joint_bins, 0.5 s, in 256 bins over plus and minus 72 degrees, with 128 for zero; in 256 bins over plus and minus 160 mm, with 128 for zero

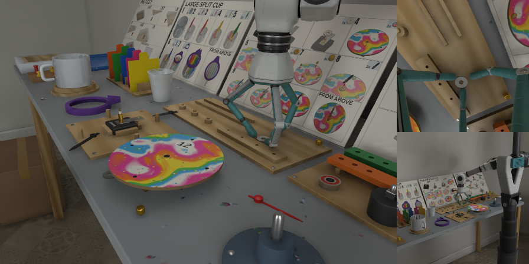R joints 80 21 -109 54 -85 66 -84, 642 -102 -13, 0 0 -100, 46 -89 0, 35, tips 0 -23 167, 21 12 167, -21 12 167. Torso joints 425. Camera 178 -519 284, 53 75 -39, 82 -58 0

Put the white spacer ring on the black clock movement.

128 128 128 128 128 128 128 30 128 131 128 122 125 129 130 127 129 128
